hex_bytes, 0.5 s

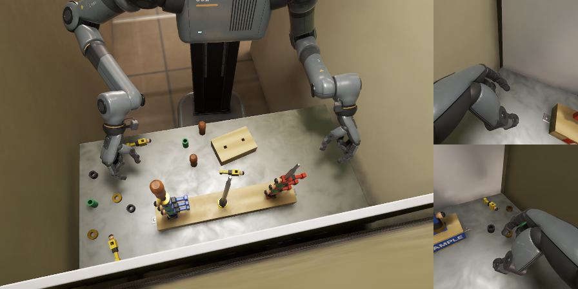R -254 838 285, 39 89 -23, -66 10 -75, 32, tips 17 13 123, 27 80 125, 6 44 74, -13 40 67. L 421 798 334, -39 82 -42, -83 -12 54, 32, tips 17 -13 123, 27 -80 125, 6 -44 75, -13 -40 66. Camera 949, 4 91 41, 100 -4 0

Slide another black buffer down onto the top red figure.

34CB7673D6C97DAA4AAAA800800800800800800800800800800800800800800800800800800AAA800800800800800800800800800800800800
